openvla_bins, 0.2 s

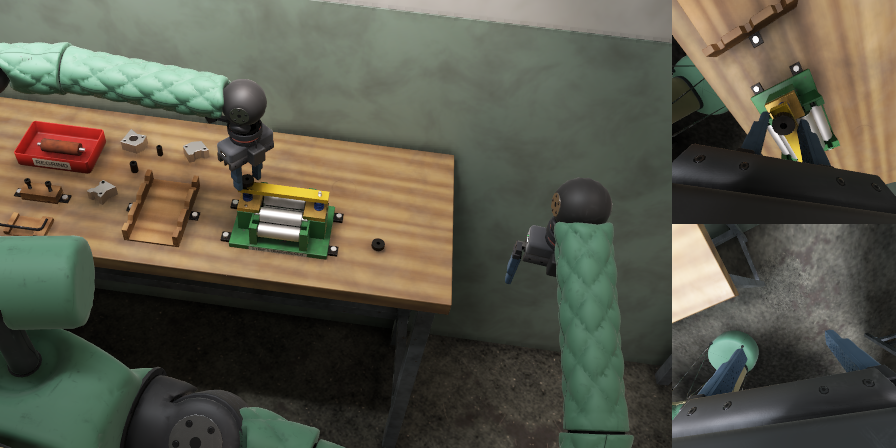R 370 107 1247, -6 65 76, 97 23 -12, 110. L -189 -97 1495, -6 65 75, 72 -49 49, 40. Base. Camera 1228, 6 -65 -76

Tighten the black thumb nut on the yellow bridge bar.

128 128 128 128 128 128 255 127 128 128 131 110 105 39 128 128 128
